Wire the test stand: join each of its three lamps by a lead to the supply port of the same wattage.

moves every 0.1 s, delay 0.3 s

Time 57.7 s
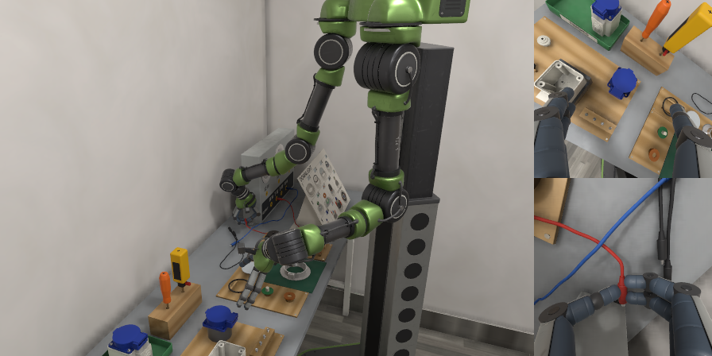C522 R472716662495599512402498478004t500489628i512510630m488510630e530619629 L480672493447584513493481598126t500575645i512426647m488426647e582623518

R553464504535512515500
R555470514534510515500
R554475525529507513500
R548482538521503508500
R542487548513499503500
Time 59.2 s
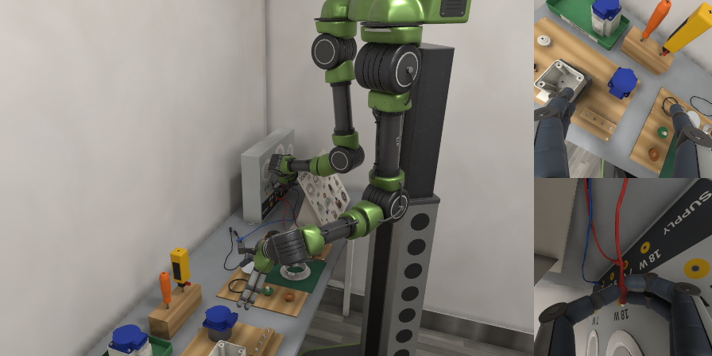C522 R516692703481580556405500469004t500489628i512510630m488510630e569622609 L481672492447584513493481598126t500575645i512426647m488426647e582623518

R524501567487468485500
R523502567488469487500
R522501565488472489500t500507497i500492495m500493496
R520501560489474491500
R516500552490478493500
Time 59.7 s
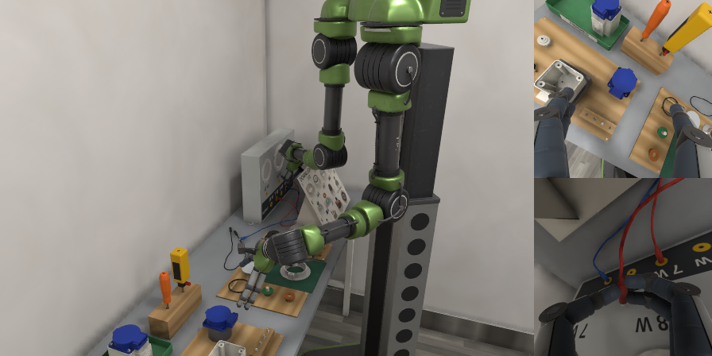C522 R526693729484594530430510430004t500489628i512510630m488510630e556623622 L481672492447584513493481598126t500575645i512426647m488426647e581623518

R512501542492481495500
R507500532494486497500
R502499523496490498500
R499498513
R497498506
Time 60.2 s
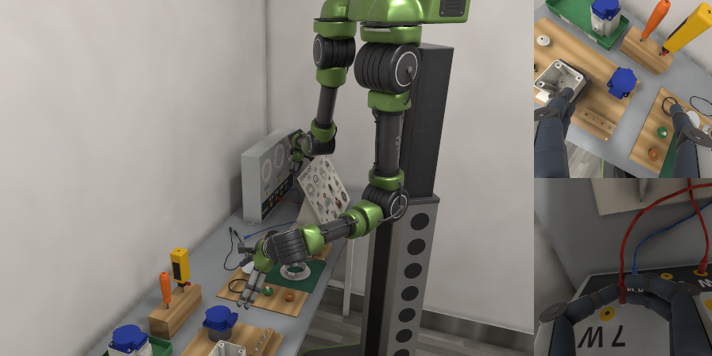C522 R534695752488599508460503408004t500489628i512510630m488510630e551619649 L481672493447584513493481598126t500575645i512426647m488426647e581623518

hold
R499499500
hold
hold
hold
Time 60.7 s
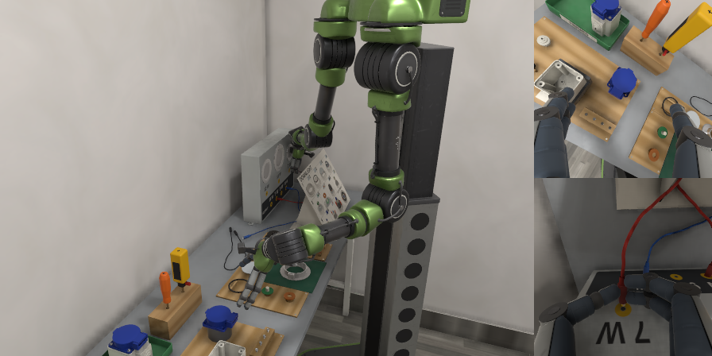C522 R534695759489599504469500405004t500489628i512510630m488510630e550615658 L481672493447584513493481598126t500575645i512426647m488426647e581623518

R499500500
R498501500
R496501501
R496500501
R496499501
R496499501
R496499501
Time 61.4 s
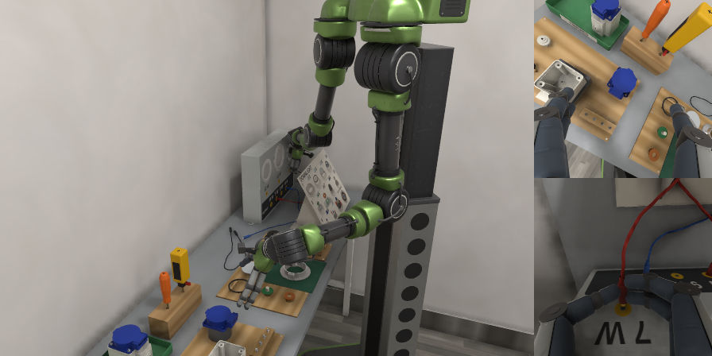C522 R533695759489599504469500405004t500489628i512510630m488510630e549615659 L481672493447584513493481598126t500575645i512426647m488426647e582623518

R496498501
hold
hold
hold
R496498501t500509495i500490494m500491495
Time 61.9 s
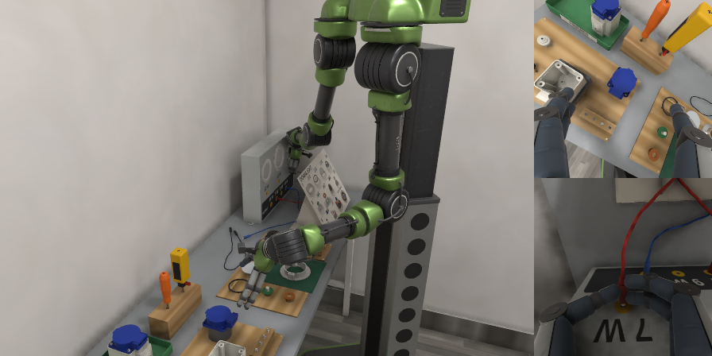C522 R532695760489599504468500405004t500489628i512510630m488510630e548614660 L481672493447584513493481598126t500575645i512426647m488426647e581623518

R494498502t500514491i500486491m500487493
R491498503t500514490m500487492
R489498504t500514491i500485490m500486492
R489498504
R488498504t500513493
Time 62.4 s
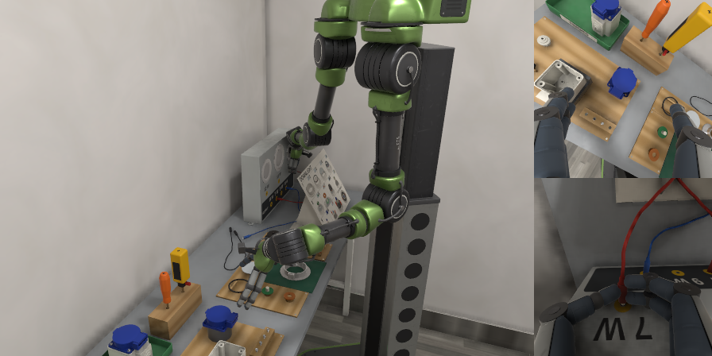C522 R532695760489599504468500405003t500489628i512510630m488510630e548614660 L481672493447584513493481598126t500575645i512426647m488426647e582623518

R488499505t500514490i500486492
R488499505
hold
hold
R490498504
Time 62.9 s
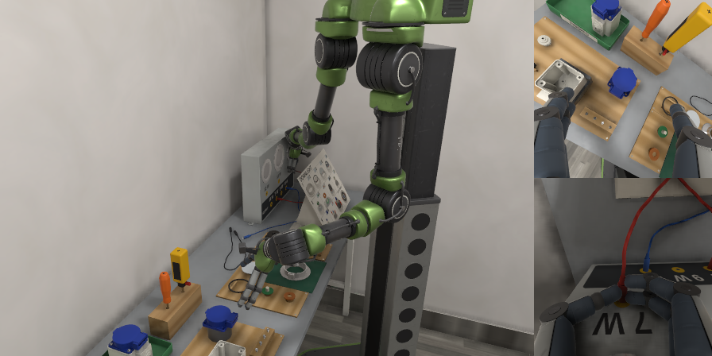C522 R530695760489599504468500405002t500490626i512510630m488509631e547613662 L481672492447584513493481598126t500575645i512426647m488426647e582623518

R489498504
hold
R488498504
hold
hold
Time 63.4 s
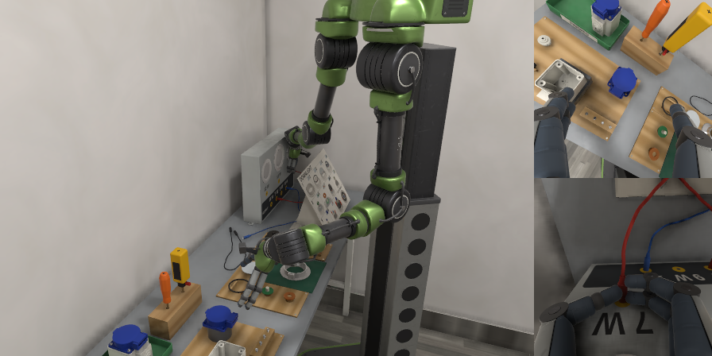C522 R530695761489599503468500405002t500490626i512510630m488509631e547613662 L481672492447584513493481598126t500575645i512426647m488426647e582623518

R495498502 L497501500
R501499499
R502499499
R502499498t500511494i500489494m500490494
Rt500504498i500496498m500496498
Rt500499500i500501500m500501500
Rt500498500i500502500m500502500
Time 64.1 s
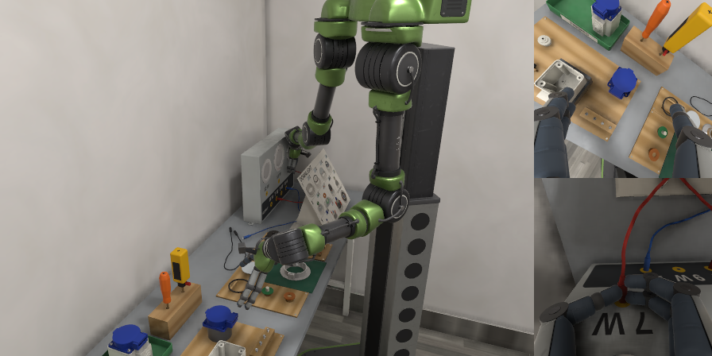C522 R530695761489599504469500405002t500490626i512510630m488509631e548614661 L481672493447584513493481598126t500575645i512426647m488426647e581623518

Rt500497500i500503500m500503500
Rt500496500i500504500m500504500
Rt500492502i500507500m500508500
Rt500492502
Rt500496502
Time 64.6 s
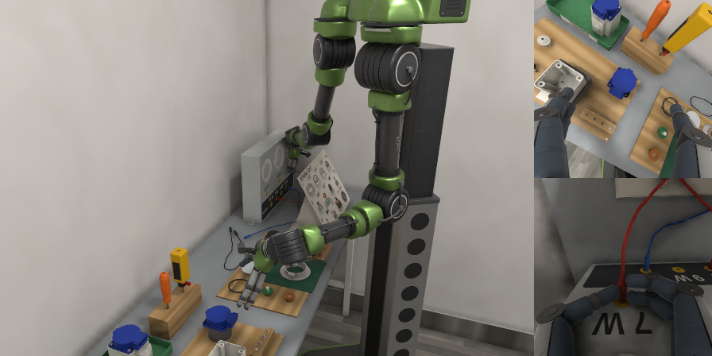C522 R530695760489599504469500405008t500487627i512513631m488512631e548614661 L480672493447584513493481598126t500575645i512426647m488426647e581623518

hold
Rt500500501
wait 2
R505491491500501500500
R508484480500502500500
R504482459501505500500
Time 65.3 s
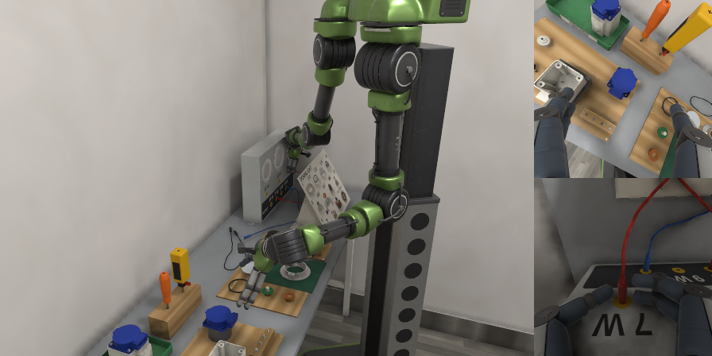C522 R530695760489599504469500405022t500480629i512519631m488519631e548614661 L480672493447584513493481598126t500575645i512426647m488426647e581623518

R496487441501507500500
R489495428500508500500
R485501423500509501500
R484506423499509501500
R483508423499509501500
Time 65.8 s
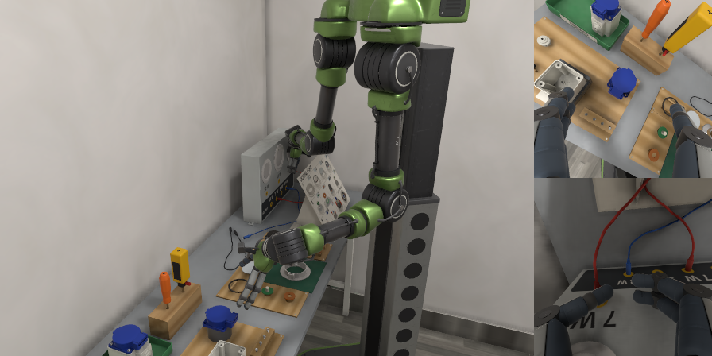C522 R530690747490599505463501407022t500480629i512519631m488519631e550619648 L481672493447584513493481598126t500575645i512426647m488426647e581623518

R483508424499508501500
R482507424499508501500
R481506424499508501500
R480505425499508501500
R480505427498508500500
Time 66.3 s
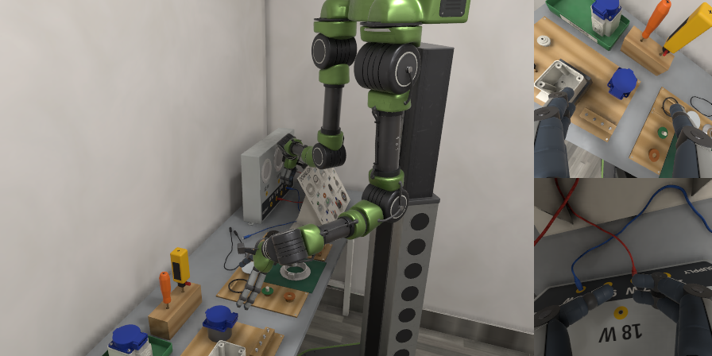C522 R522693715490599506452501412022t500480629i512519631m488519631e556623621 L480672493447584513493481598126t500575645i512426647m488426647e581623518

R480505431498508501500
R482505440498507501500
R485504451499505501500
R490502469499503500500
R495501484
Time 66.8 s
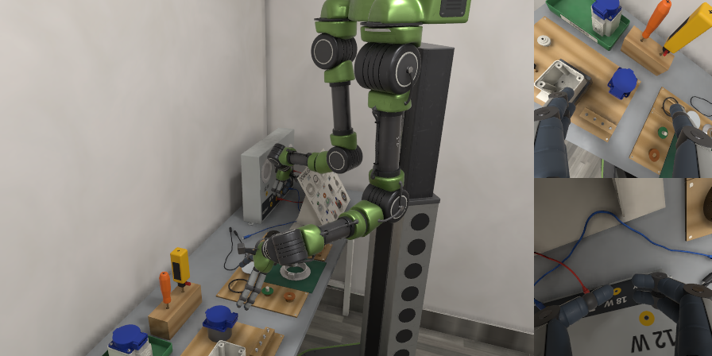C522 R512695684490599507442500419022t500480629i512519631m488519631e568622609 L480672492447584513493481598126t500575645i512426647m488426647e581623518

hold
R500500499
hold
hold
hold
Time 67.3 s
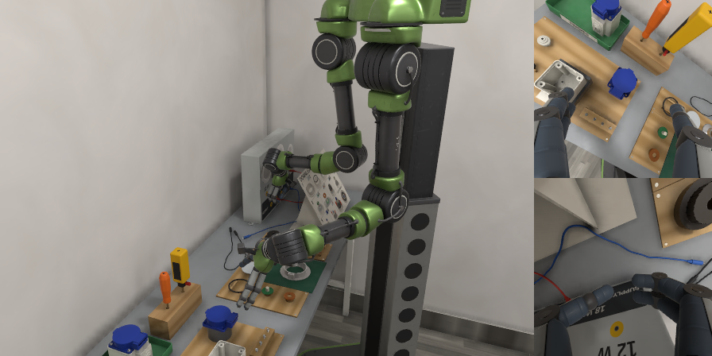C522 R509695674490599507439499421022t500480629i512519631m488519631e573621609 L480672492447584513493481598126t500575645i512426647m488426647e581623518

hold
hold
R500501501
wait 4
B502504503
B509514513
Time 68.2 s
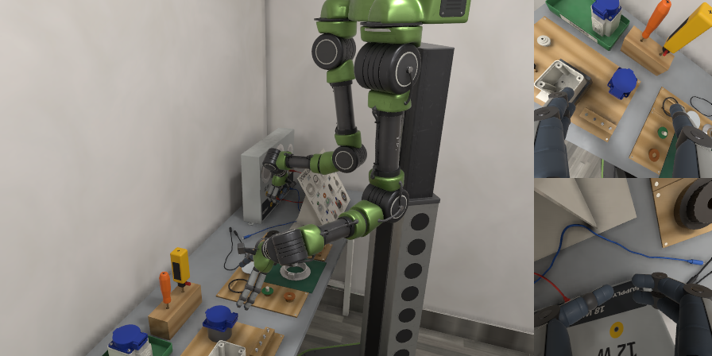C522 R509696674490599506439499421022t500480629i512519631m488519631e573621609 L480672492447584513493481598126t500575645i512426647m488426647e581623518

B518527526
B525538536
R498497492501500500500 B527543540
B525540537
B520530528
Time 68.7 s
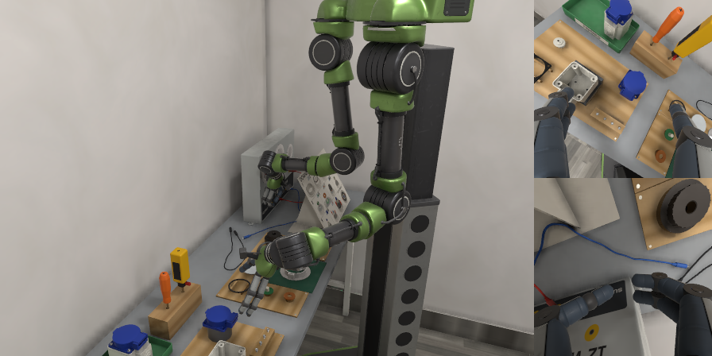C522 R501696664489599505443498418022t500480629i512519631m488519631e569621603 L482671481446584509488482598126t500575645i512426647m488426647e581623512

B510515515
hold
hold
hold
hold
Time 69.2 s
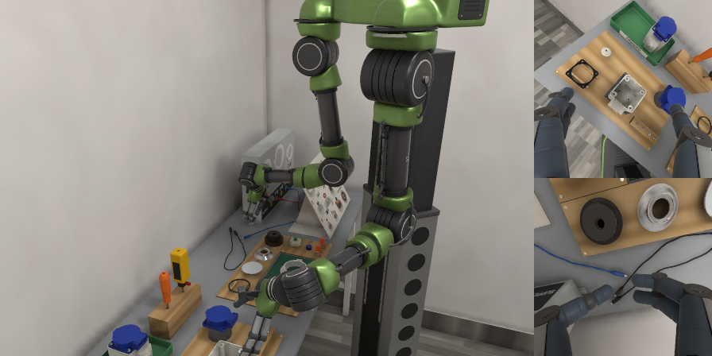C522 R483695634489599506451500413022t500480629i512519631m488519631e557621581 L482673450446584506479480596126t500575645i512426647m488426647e579623493

hold
hold
hold
hold
hold
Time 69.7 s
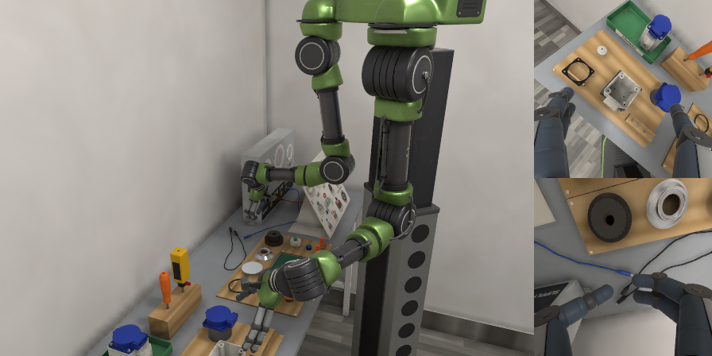C522 R484696637489599505451498413022t500480629i512519631m488519631e558621583 L483672454446584505479481596126t500575645i512426647m488426647e579623494

hold
hold
hold
R492504504500504500500t500498500i500501500m500501500
R482511511500509500500i500502500m500502500
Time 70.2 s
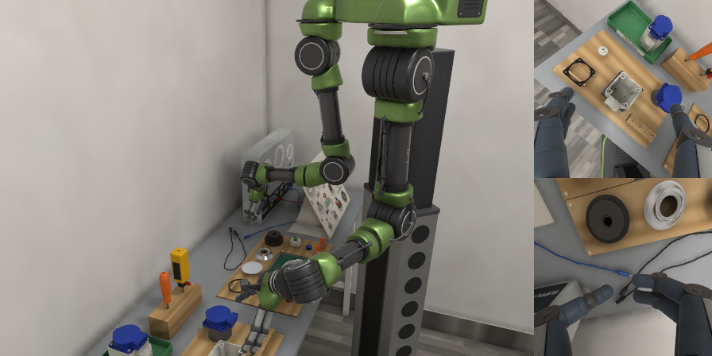C522 R484696637489599505451498413022t500480629i512519631m488519631e558621582 L483672453446584505479481596126t500575645i512426647m488426647e579623493

R468520521500515500500
R457527529500520500500
R450531533500523500500
R449531533500524500500
R454527530500522500500
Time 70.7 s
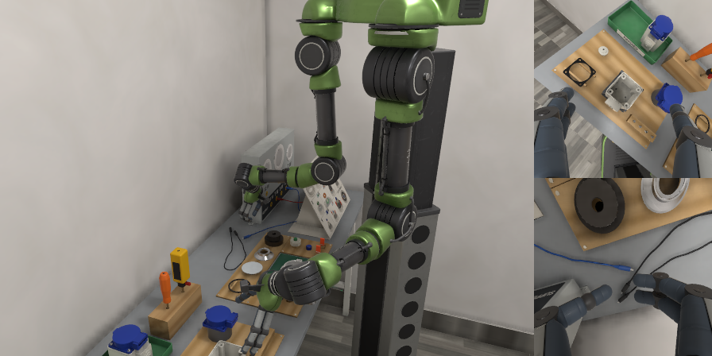C522 R478700641489599506442498419026t500478630i512521631m488521631e551622585 L483672453446584505479481596126t500575645i512426647m488426647e579623493

R462522525500519500500
R473518518500514500500
R482515512500510500500
R491511507
R496507503
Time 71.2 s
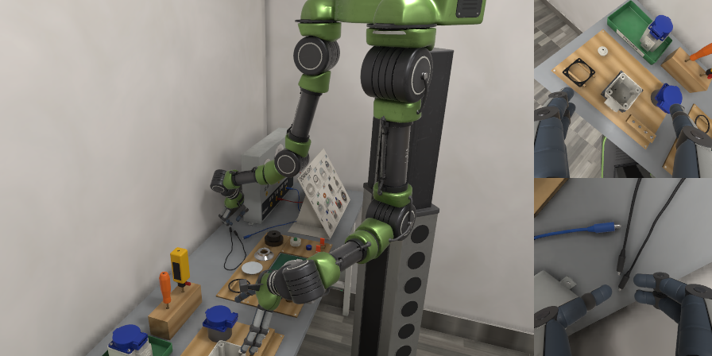C522 R458712654492599509419498441026t500478630i512521631m488521631e520621601 L483672453446584505479481596126t500575645i512426647m488426647e579623493

R500504501
R501502499
hold
hold
hold
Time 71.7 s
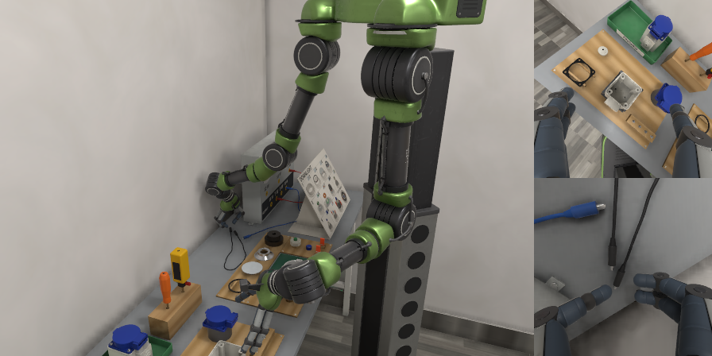C522 R455717657492599509416499446026t500478630i512521631m488521631e510617607 L483672453446584505479481596126t500575645i512426647m488426647e579623493

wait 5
R502506500
R502514501500500501500
R501518502
R501517501
R501515500
R501512500
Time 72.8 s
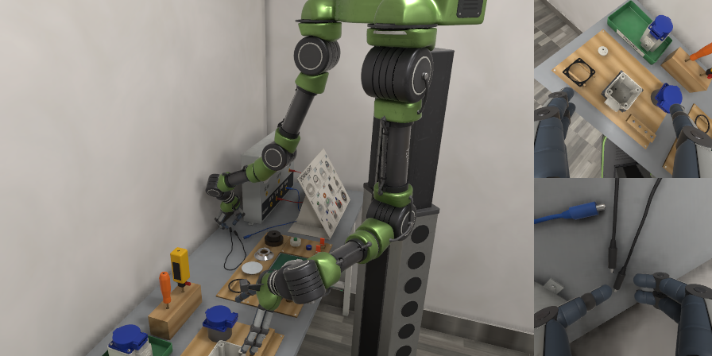C522 R455719657492599509416498446026t500478630i512521631m488521631e509617608 L483672453446584505479481596126t500575645i512426647m488426647e579623493

hold
R501503499
hold
Rt500503501i500496500m500495500
Rt500504501i500495500
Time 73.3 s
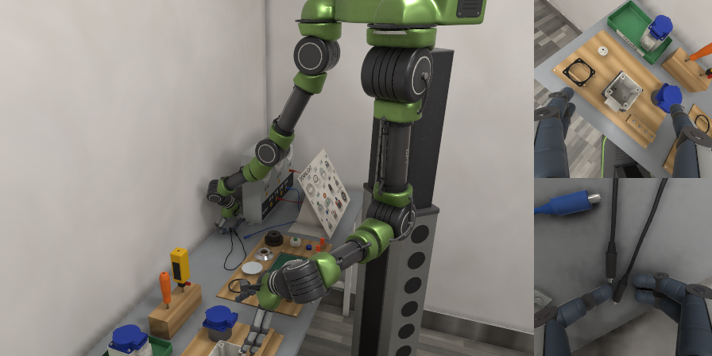C522 R455724657492599509416498446026t500478629i512521631m488521631e503614611 L483672453446584505479481596126t500575645i512426647m488426647e579623493

Ri500495500m500494500
R501502499t500504501i500495500m500494499
Rt500504501i500495500m500494499
Rt500504501i500495500m500495500
Rt500504501i500495500m500495500
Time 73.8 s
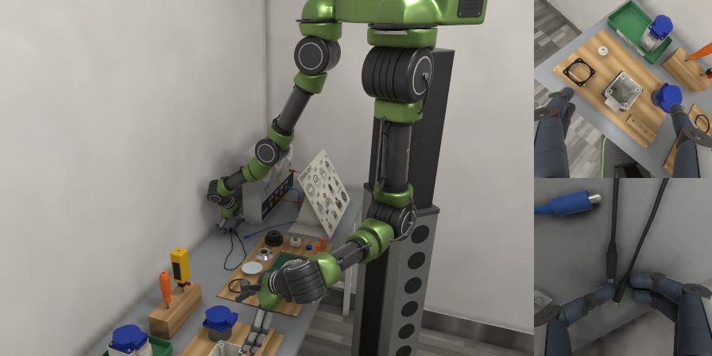C522 R455725657492599510416498446018t500482629i512517630m488517631e503614611 L483672453446584505479481596126t500575645i512426647m488426647e579623493

Rt500499501i500500501m500495500
Ri500501500m500495500
Rt500502499i500498499m500499499
Rt500506497i500495498m500497497
Rt500510495i500493497m500495496
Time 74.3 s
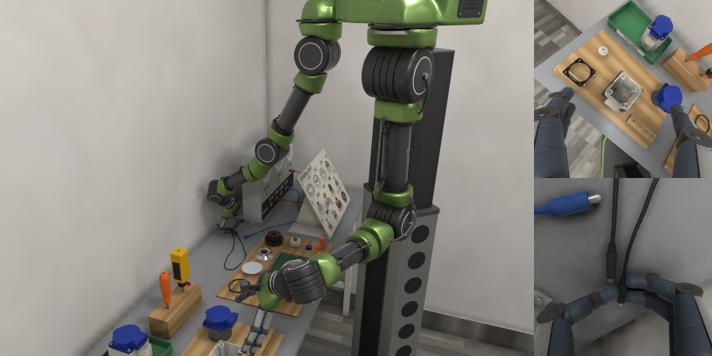C522 R455725657492599510416498446007t500486629i512511630m488509631e503614611 L483672453446584505479481596126t500575645i512426647m488426647e579623493

Ri500493497m500494496
R501497499
R501492499t500507497i500494498
R501487500t500507496i500494497
R502483500t500508496i500493497
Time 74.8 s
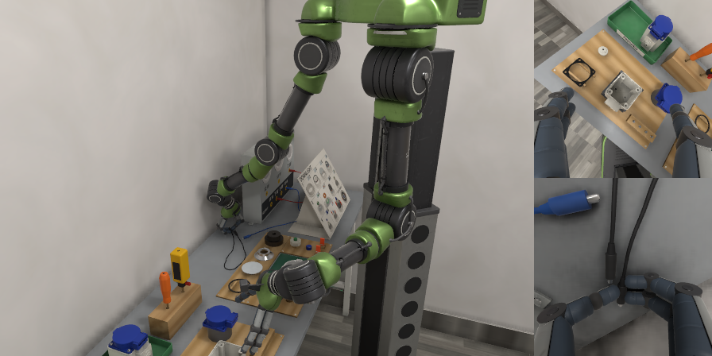C522 R455725657492599509416498446005t500488627i512510629m488508630e503614611 L483672453446584505479481596126t500575645i512426647m488426647e579623493

R502480500
R502480499
R501485499
hold
hold
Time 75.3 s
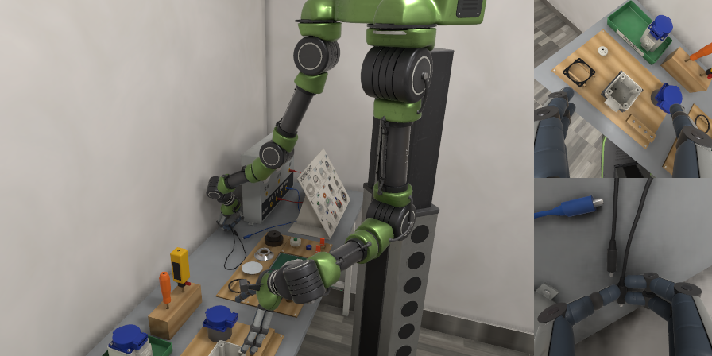C522 R455720657492599509416498446004t500488628i512510630m488509630e508616608 L483672453446584505479481596126t500575645i512426647m488426647e579623493

R501499500
hold
hold
R506489500503500501500
R513479500507501503500
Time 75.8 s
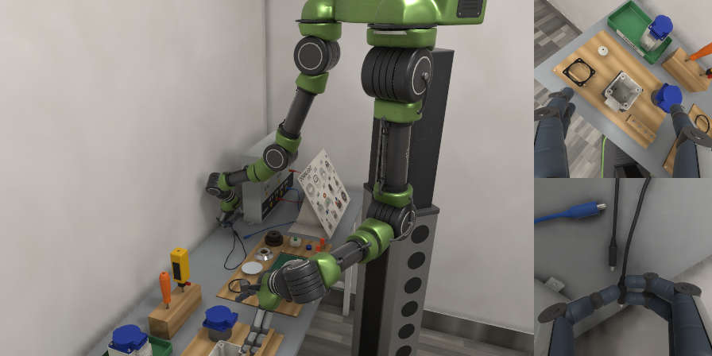C522 R455717657492599509416498446004t500488628i512510630m488509630e510617607 L483672453446584505479481596126t500575645i512426647m488426647e579623493

R528469501517502507500
R543465503526504511500
R556467505534505514500
R563471508537506516500
R565478512538505516500
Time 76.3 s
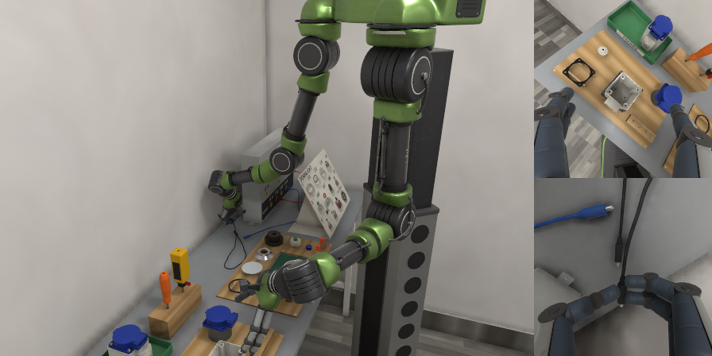C522 R458711658489598517415500447004t500488628i512510630m488509630e519620602 L483672453446584505479481596126t500575645i512426647m488426647e579623493

R565483517537504515500
R562490524532501511500
R558496531525499506500
R549504540512495497500
R540510547500491488500
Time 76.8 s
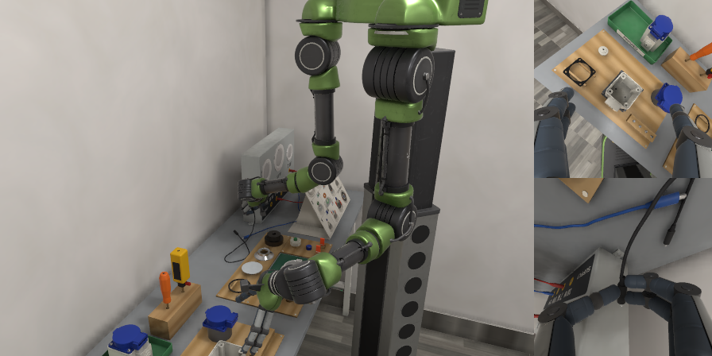C522 R483700662475574563411508455004t500488628i512510630m488509630e551622586 L483672453446584505479481596126t500575645i512426647m488426647e579623493

R531514546489486479500
R523514542481483475500
R517513536476480474500
R512510533474478475500
R509510532472476477500
